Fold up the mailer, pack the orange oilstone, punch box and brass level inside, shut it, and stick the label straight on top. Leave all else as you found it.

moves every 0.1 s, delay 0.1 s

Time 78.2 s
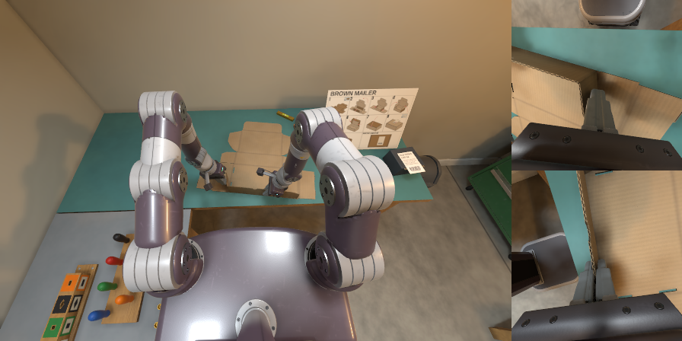C559 R513708345466594504509499600007e536584331 L466704360531595502405530509000e450582342 E498560

L532499487
L526499480
L517499478
L510499480
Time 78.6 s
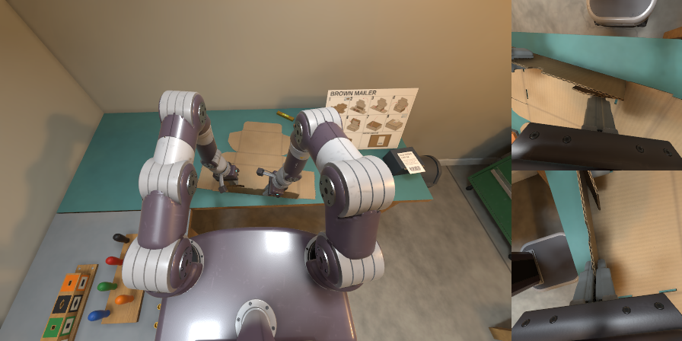C559 R513708345466594504509499600007e535584331 L479704356531595503405530509000e461581341 E498560

L505500485
hold
hold
hold
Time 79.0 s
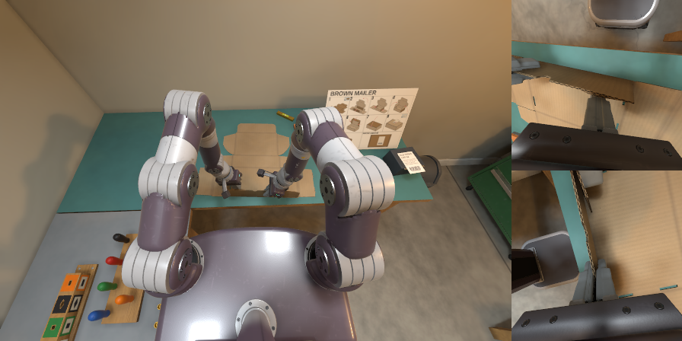C559 R514708344466594502506500600008e536584331 L481703352530595504405530509000e463580340 E498560

L491493512499500497500
L478484527500500495500
L466475529502501493500
L463471523504501492540
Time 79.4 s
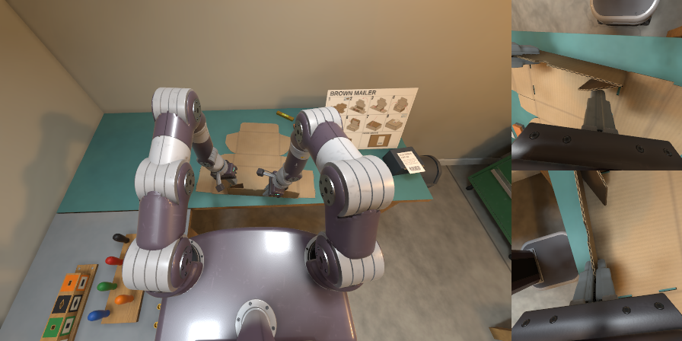C559 R513708345466594503507500600007e535584331 L477700357533594504406533510000e457578341 E498560

L467475528506501491540
L474483538507501491540
R500500499500501502500 L480493546506501492529
R501497499500501505500 L484500551505501494500
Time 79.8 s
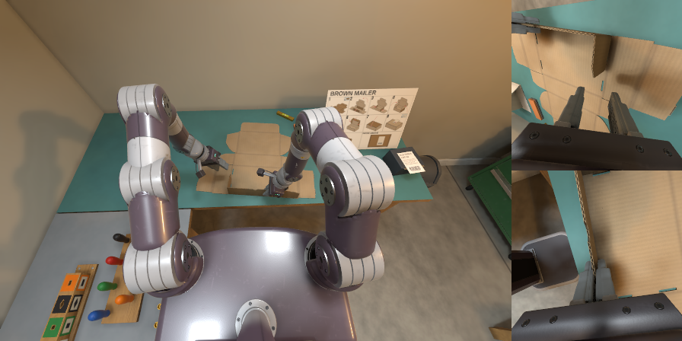C559 R514708345465594503508499600007e536584332 L462690373546588511412545515054e442575339 E498560

R503494499500500507500 L486503552505501494500
R504492499500500508500 L488505550505501494500
R503491499500500508500 L493517542505500495500
R503492499500500507500 L501530530504500496500
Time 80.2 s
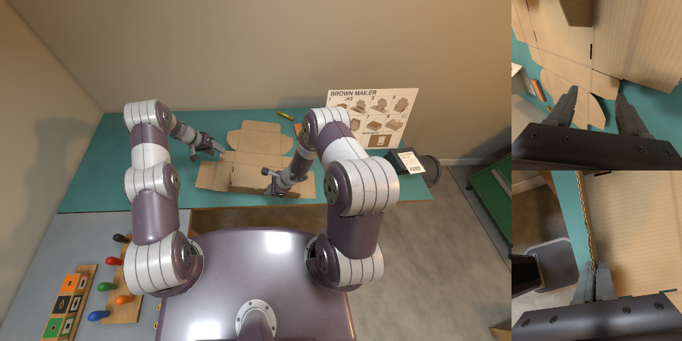C559 R514706344459591504508500600007e540584331 L456691392553583514416551519060e436589342 E498560

R502495499 L513535515
L522530504
L525513500
L524494501
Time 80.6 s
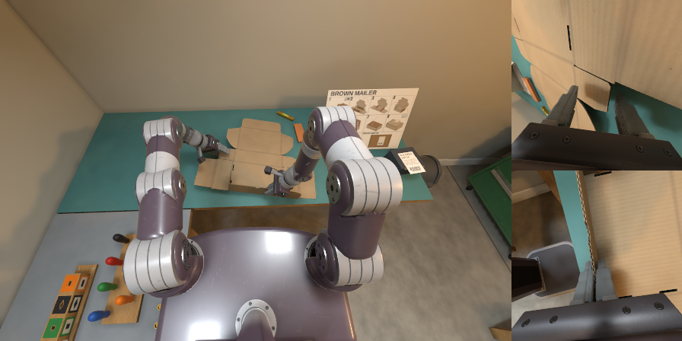C559 R515704344454589504508500600007e543583331 L461705400556581516418553521060e437607344 E498560

L522478501
L521471498
R498502499501499499500 L523475494499500500500
R497506499500499496500 L527485493
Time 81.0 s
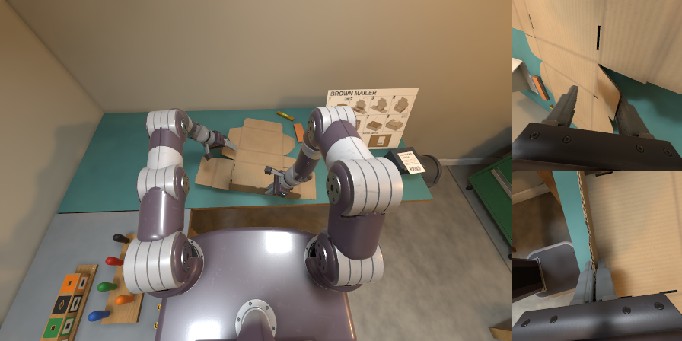C559 R515704344454589504509500600007e543583331 L469698400556581517417553521060e443599345 E498560

R496507500500499495500 L529499493499500501500
R496508500499500495500 L529509495499500502500
R496508499499500495500 L528514497498500502500
R497507499500499495500 L525517497498500502500
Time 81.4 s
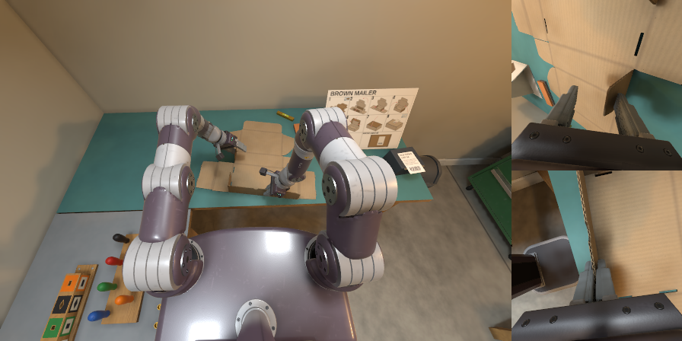C559 R514707344462593503509500600007e538584331 L482697398554583516416551519060e451595345 E498560

R498505499 L522520497498499502500
L518521498499499502500
L513520498499499502500
L509517499500500502500
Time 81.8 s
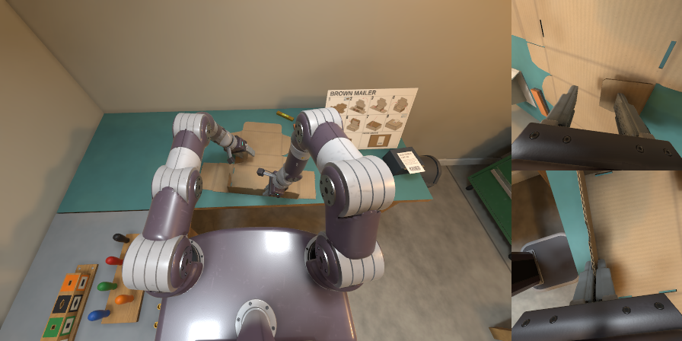C559 R513708345465594504509499600007e536585331 L491706398551585514414549517060e458602346 E498560

L504510499
L502504499
hold
hold
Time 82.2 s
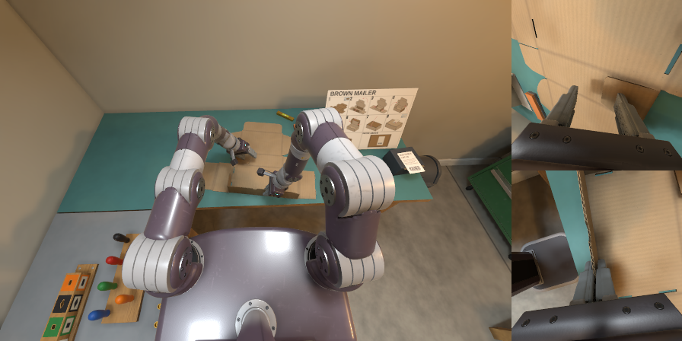C559 R513708345465594504509499600007e536585332 L492708398549586514413547518060e460606347 E498560

R499504498499499499528 L493483503501501500500
R498504498501499499500 L485463505502502501500
R497500498508500499500 L482455500501505503500
R498494496515501499500 L485460488501510504500
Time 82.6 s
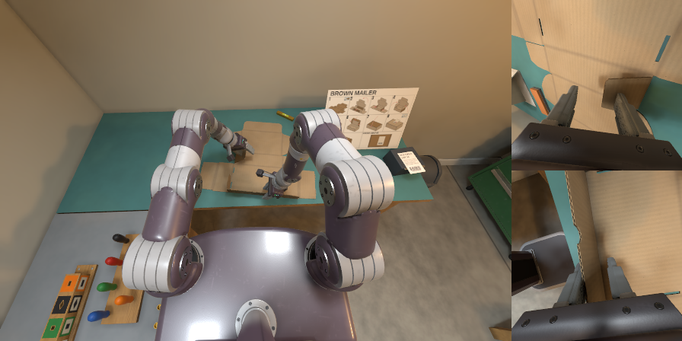C559 R513709344466594505509498600035e535585330 L488699398548587514413545520060e459599345 E498560

R499492494519502498500 L493474471507519506500
R499490493518502498500e499500457 L500490457513528508500
R500476489511501499500e498482474 L504498451516533510500e505484495
R502463486505498499465e501465485 L505500450517534510500e512475487
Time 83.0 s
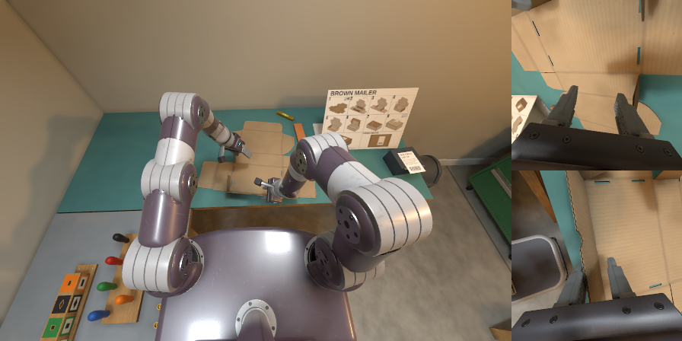C559 R512704342468591528510474596035e535584313 L487690386543590512420532552060e459582342 E498560

R507467488503489497500 L505500450518533510500e513477487
R513481490504479495500 L504500449517533510500
R518493492505471493500 L505500449517534509500
R520498494506468492500 L506500449517534509500
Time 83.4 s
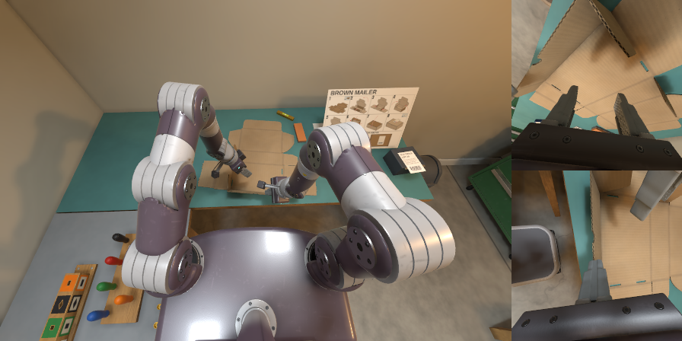C559 R516693338467590527488468594000e538572308 L489690366537592516453504588060e464573336 E498560

R520500495507467492500 L505501450517534510500
R521501494507467492500 L504502453516532509500
R521501494507467492500 L503513466512525507500
R521501495507467492500 L503525483508516504500
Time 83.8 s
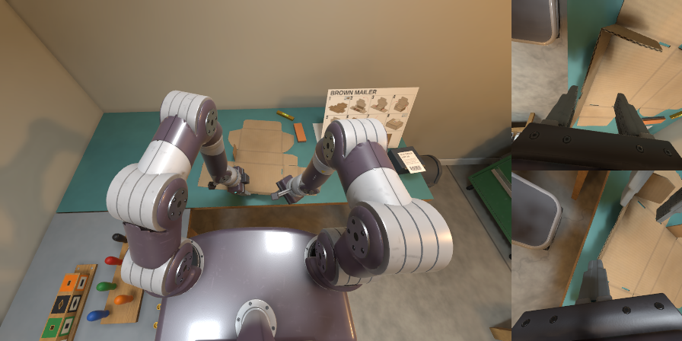C559 R523693336465592520447463576000e545571310 L491691348534592521494480598060e469570325 E498560

R521502496507467492500 L502534498504508502500
R522502496507468492500 L501536506501503501460
R522501495507468492500 L500523505500500500460
R520500494506469492500 L499507501500499500460
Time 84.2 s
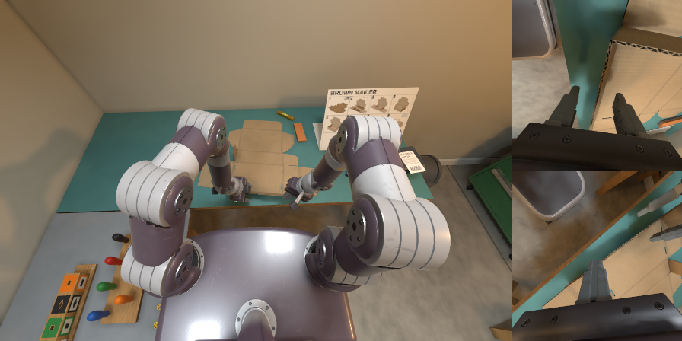C559 R532693335466593512414464537000e551571312 L493704345534591523510472596055e472582327 E498560

R512500495504481495500 L499499498500500500476
hold
hold
R499499500 L499503498497500500500
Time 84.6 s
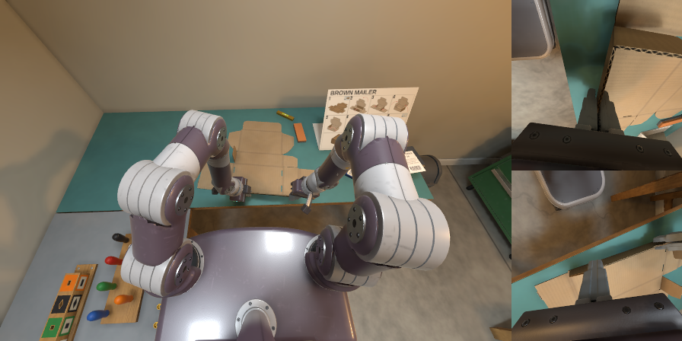C559 R538693334469595509405469508000e553571312 L492705346534591524510471595008e472584328 E498560

L501502500491500501500
R500499499500500500500 L501502502484500501500
L501502504481500502500
R500502500 L500503505482500502500
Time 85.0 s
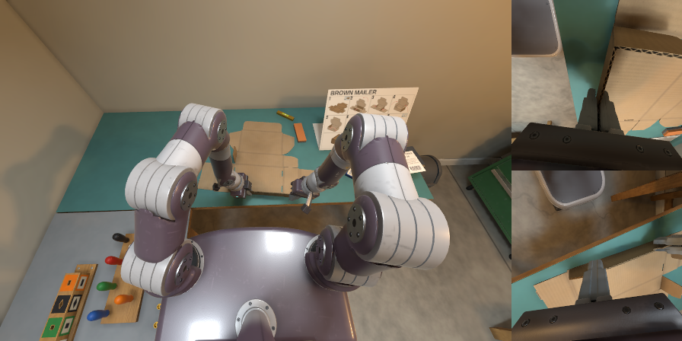C559 R538693334469595509405469508000e554571313 L493705347533594510510486599007e472582331 E498560

R502518503 L499504503488500502500
R505535508e505533517 Le502505507
R509529518
R510514528
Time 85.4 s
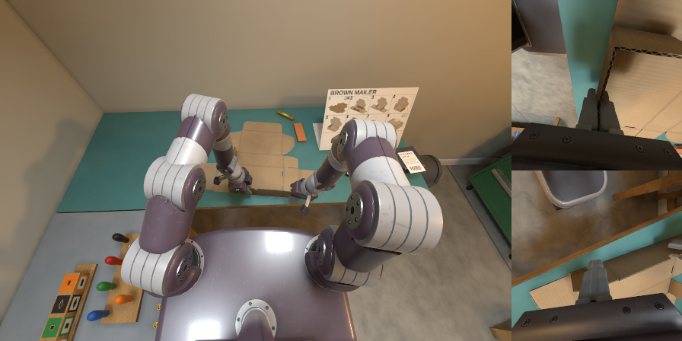C559 R539703336469595508405468509000e555578316 L493704349531595497510500600007e472582338 E498560

R504503534
R495500535500500499500
R483498532
R473498525
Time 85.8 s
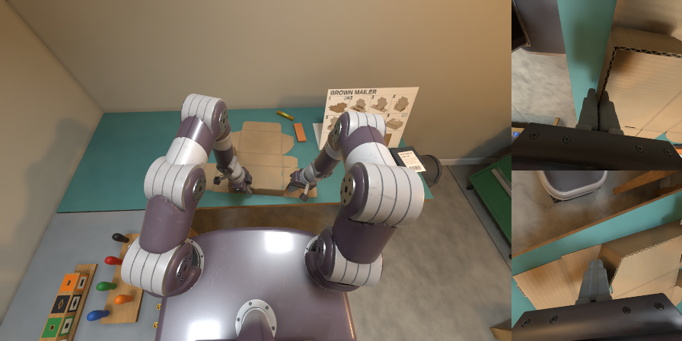C559 R539705350469595507405469508000e556582326 L493704349531595498509500600007e472582338 E498560

R467498515
R464498504
R465499493
R470499486
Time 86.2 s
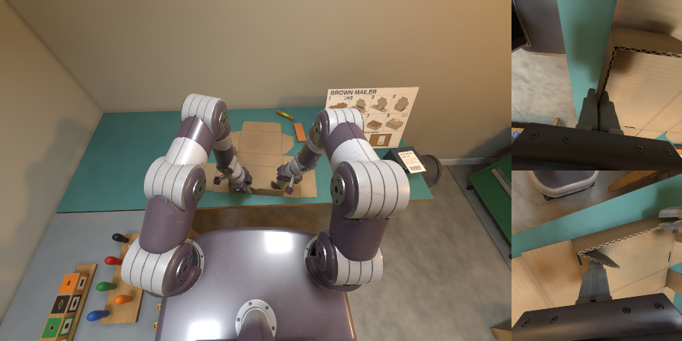C559 R526705355470595508405470508000e546583330 L493704349531595498509500600007e472581338 E498560

R478499483
R485499483
R492500489500500501500
hold
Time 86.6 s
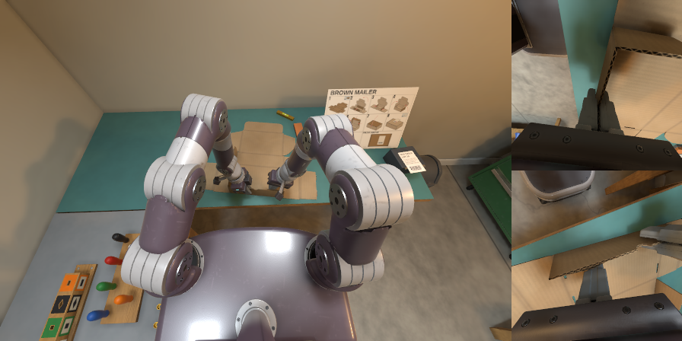C559 R518704350471595509405470508000e539582324 L492704348531595497511500599007e472581338 E498560

R497500495
hold
R499500497
R511494508500499502500
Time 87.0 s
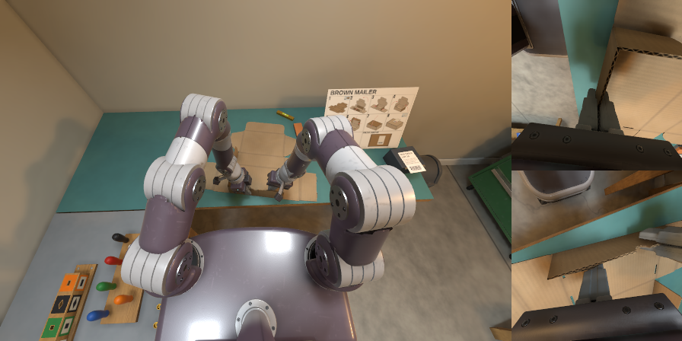C559 R518704349471595509405470508000e538582323 L492704348531595497512500599007e472581338 E498560

R526486521501499504500
R538477522503500505500
R542472514504500506500e537481499 Le500505501
R545474507507499508500e541485493
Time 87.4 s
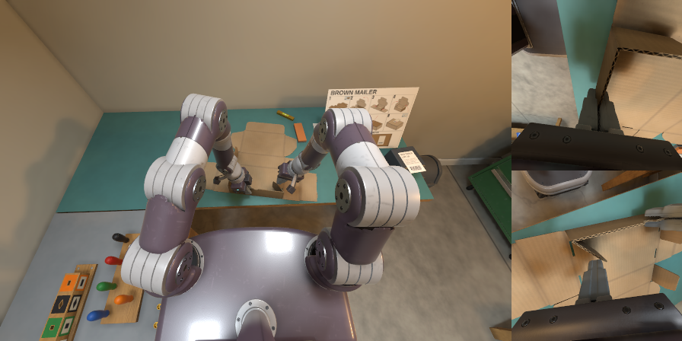C559 R529698356465593512407464507000e547579326 L493704348531595496511500599007e472582338 E498560

R549482503508498509500e545494490 L500504499
R555492502507498508500 L500500499499499498500
R559501501506498508500 L499496500499499496500
R560506499506498508500 L498492500499499495500
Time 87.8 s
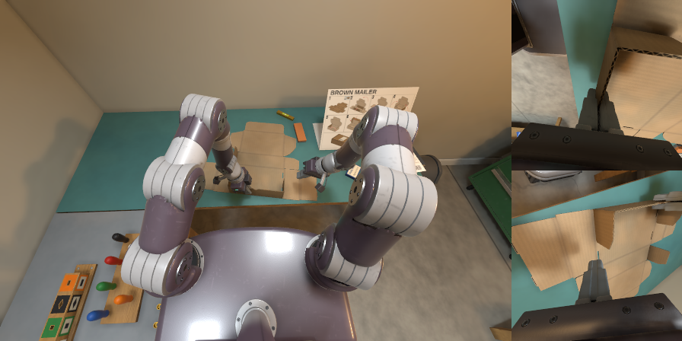C559 R550691358453586520413452500000e566576322 L492704348532595496511500599007e471581338 E498560

R559508498506499507500 L497490499499499495500
R549518497504499506500 L497489499499499494500
R536531498503499504500 L497489499500500494500
R516538500 L497493499
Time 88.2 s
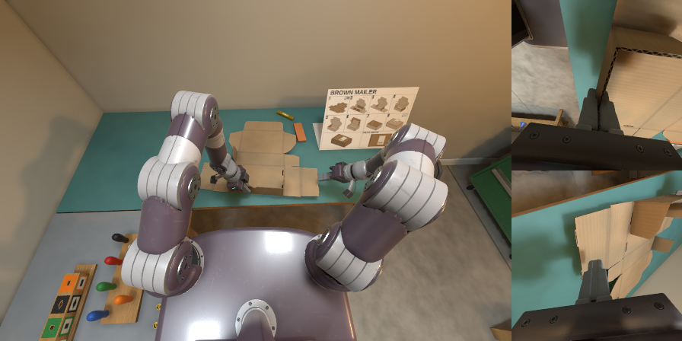C559 R572698358442578525419442495000e586587320 L491700348539592496510500599007e467579338 E498560

R499536501
R485518503 L499500499499499499500
R477498505
R476480504
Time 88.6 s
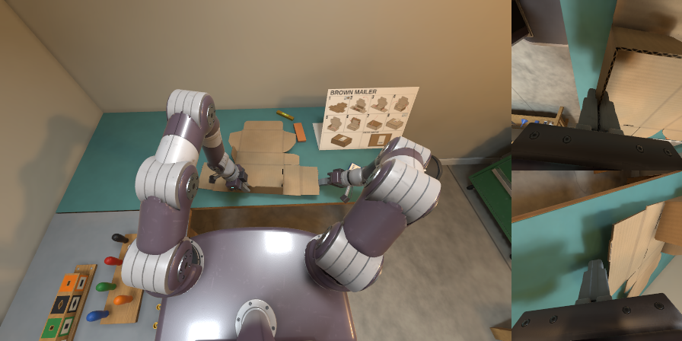C559 R571709359442577525419441494000e588600321 L491699348541591496510500599007e465578338 E498560

R477470500
R480465500
R480465500
R476469501
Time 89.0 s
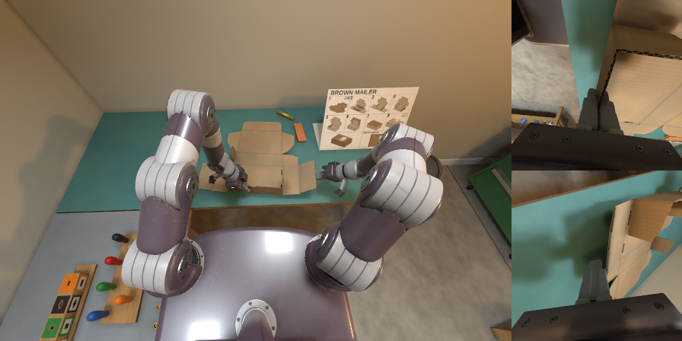C559 R563696360443578526418442494000e582588321 L491699348541591496510500600007e465578338 E498560

R470472502 L500499499
R467474502500499502500
R468475502
R479483501
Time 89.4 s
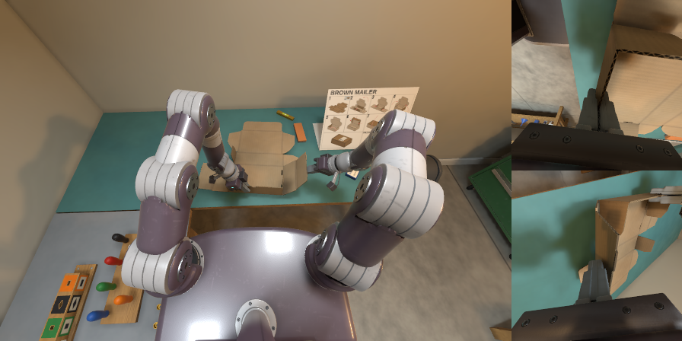C559 R551684361442578525419442494000e573577320 L491699348541591496510500599007e466578338 E498560

hold
hold
hold
hold
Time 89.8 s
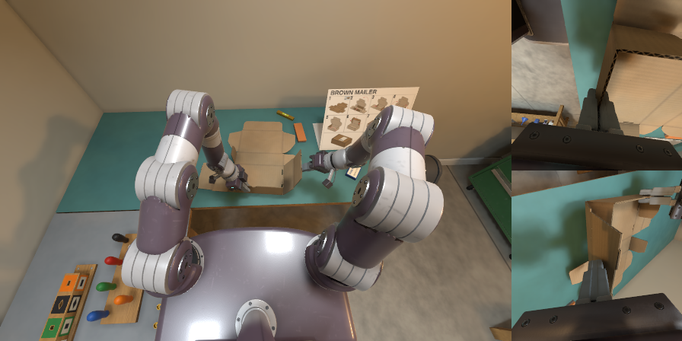C559 R548682362442577525419441494000e570574319 L491699348542591496510500599007e465579338 E498560

hold
R498498498
L499500498500500501500
hold
L499500499
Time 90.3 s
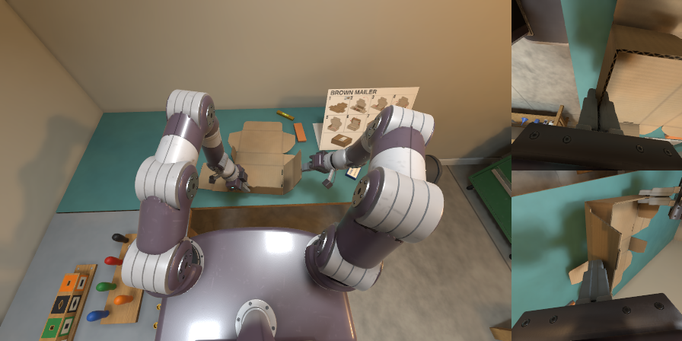C559 R548681361442577525419441494000e570573319 L491699348541591496510500599007e465579338 E498560

L499500499
hold
R503499499
R524502495
R547505493500500499540
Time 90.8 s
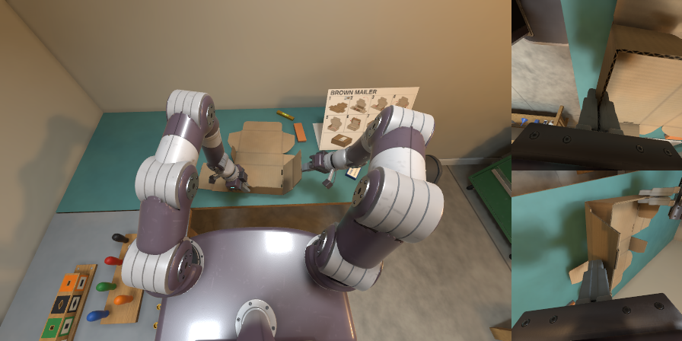C559 R548682361442577525419441494000e570574319 L491699348541591496510500599007e465579338 E498560

R545506508500500498540
R528505528500501498540
R507503546500501497533
R491502556501501496500
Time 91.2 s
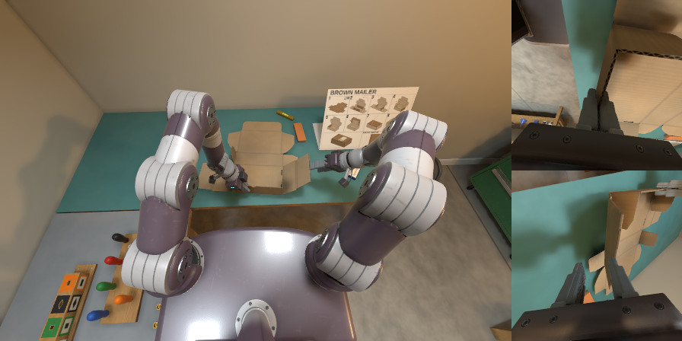C559 R563684364442578525419442494039e579578321 L491699348541591496510500600007e465578338 E498560

R481509555501501496500
R478520547501501496500
R476533531
R475541515
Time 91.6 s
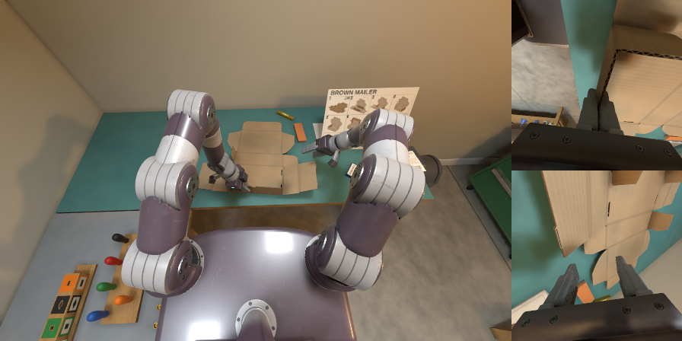C559 R559689388447581526416447495060e573588332 L491699348540591496510500600007e466578338 E498560

R473540505
R472531503
R472513504501501500500 L499499498499501498500
R475495505
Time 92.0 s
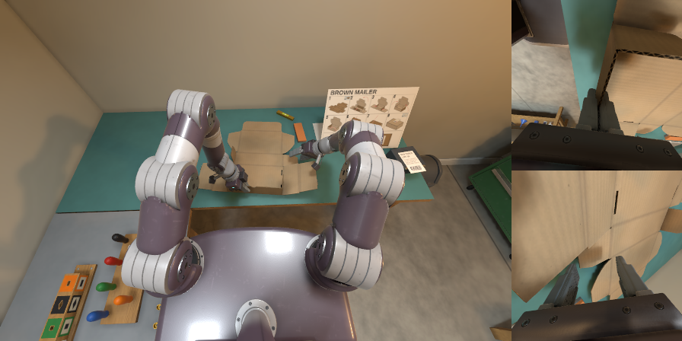C559 R548705392448581526415447494060e567602337 L491699348540591496510500600007e466578337 E498560

R477479504
R480470502 L500500499
R476474499499500500500 L501503499501500501500
R471485498497500500500 L502507498501500503500
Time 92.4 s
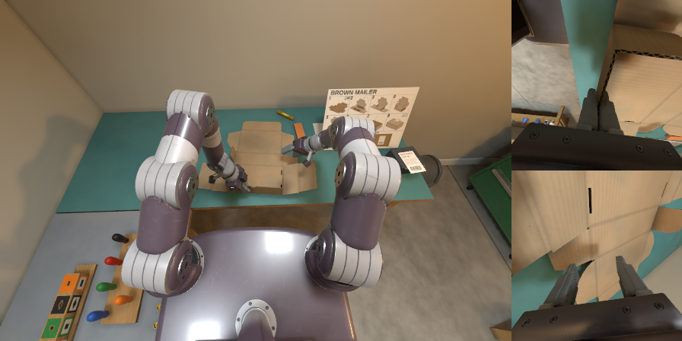C559 R540701394448581527415448495060e561596337 L491699348541591495511501599007e465579338 E498560

R469498500496500498500 L502510498500500505500
R469509502495501496500 L502510498500500505500
R471516502493502493500 L501510498500501504500
R474519502493502490500 L501509498500501504500
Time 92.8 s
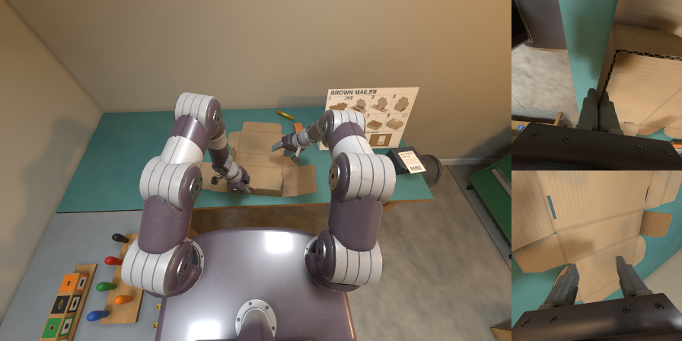C559 R529696395450584524414449498060e552593338 L492702348536593496510500599007e469581338 E498560

R477521502494502488500 L500507498500500504500
R481523502494502488500
R487522502495502489500 L501506498500500502500
R492520502497502490500
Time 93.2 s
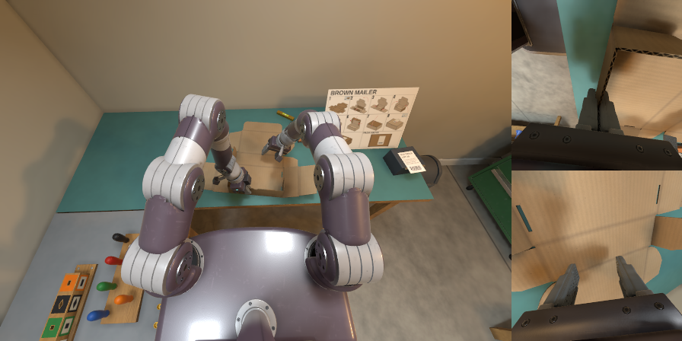C559 R517706396466593515407465505060e541599343 L492704348532595497510500599007e471582338 E498560

R496512501499501493500
hold
R500499499500500500500
hold
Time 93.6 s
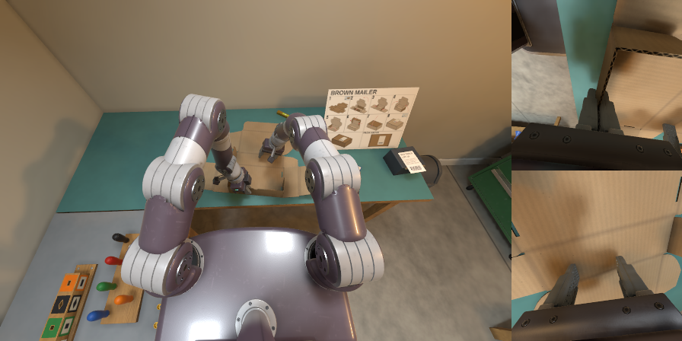C559 R515712397476596513404475507060e536603345 L492704348532595497510500599007e472582338 E498560

R501497500
R501479499
R503459498
R514455497502499503500
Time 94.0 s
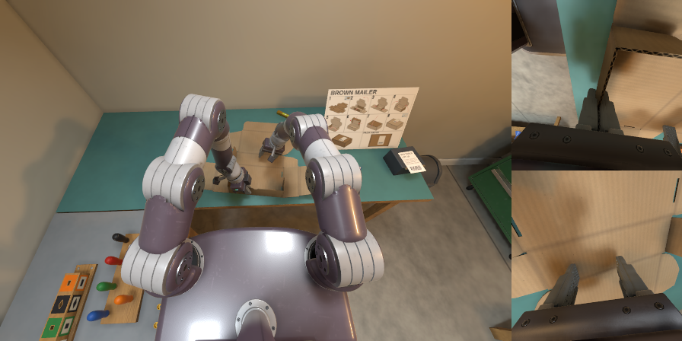C559 R515711397475596513404474507060e536600344 L492704348532595497510500599007e472582338 E498560

R528464496503499506500 L501505497
R540479495505498509500 L500501498499500499500
R548490495506497510500 L499497498499500497500
R551495494507497511500 L499492498499500495500
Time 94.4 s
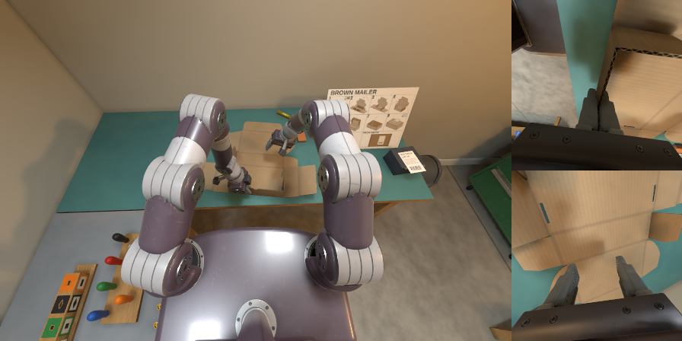C559 R525694396468593517406467504060e545587341 L492704348532595497510500599007e471582338 E498560

R550496493507498511500 L498488499499500494500
R549500492507498510500 L497487499499500494500
R545507493507498509500 L497489498499500495500
R526525496504498506500 L498493499
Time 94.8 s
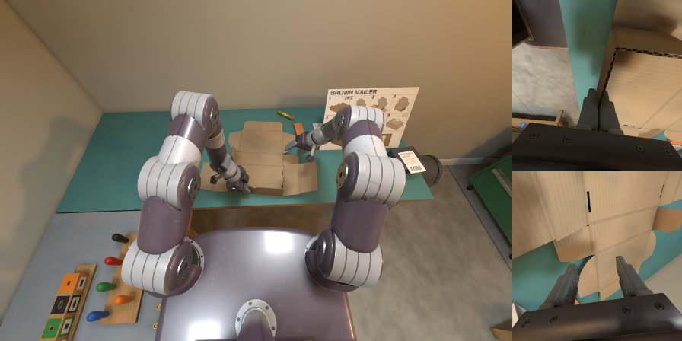C559 R546693393453585525412452497060e564589336 L491700348539592496511500599007e467579338 E498560

R505540499
R496532500500500500500 L500499499500500499500
R496512499
L499499498
